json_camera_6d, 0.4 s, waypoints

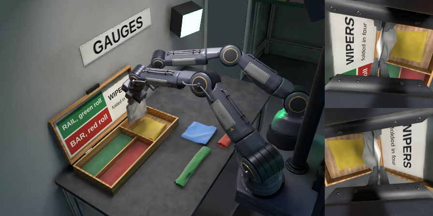R -100 -83 1523, -39 61 69, -74 -65 17, 6. L -152 -32 1467, -24 48 84, 78 62 -13, 4. Base. Camera 1068, -7 -79 -62
{"right": {"position": [-0.100, -0.083, 1.523], "rotation": [-0.552, 0.445, -0.706, -0.739, -0.652, 0.166], "gripper": 0.006}, "left": {"position": [-0.152, -0.032, 1.467], "rotation": [0.582, -0.619, 0.527, 0.775, 0.618, -0.131], "gripper": 0.004}, "base": [0.000, 0.000, 0.000]}

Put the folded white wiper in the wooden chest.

{"right": {"position": [-0.109, -0.066, 1.544], "rotation": [-0.551, 0.447, -0.705, -0.730, -0.668, 0.146], "gripper": 0.007}, "left": {"position": [-0.161, -0.016, 1.488], "rotation": [0.580, -0.615, 0.535, 0.766, 0.634, -0.101], "gripper": 0.001}, "base": [0.000, 0.000, 0.000]}
